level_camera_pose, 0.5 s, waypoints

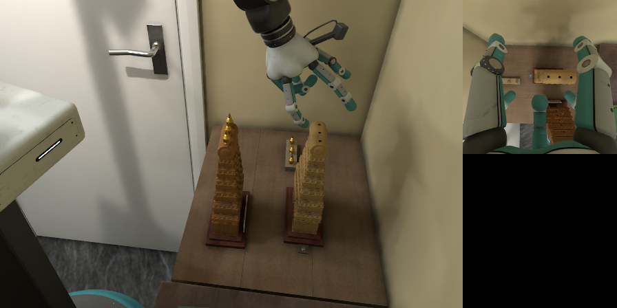R 159 446 644, 47 88 -6, -77 38 -51, 98, tips 0 -94 146, 86 -28 147, 34 46 147, 12 -17 93, -54 -18 147. Base. Camera 753, 0 67 74, 100 0 0
R540612411547588494423538449098t500500500i500500500m500500500r500500500l500500500 B500500500

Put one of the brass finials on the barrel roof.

R529638435569572502443556440098t500501500i499500500
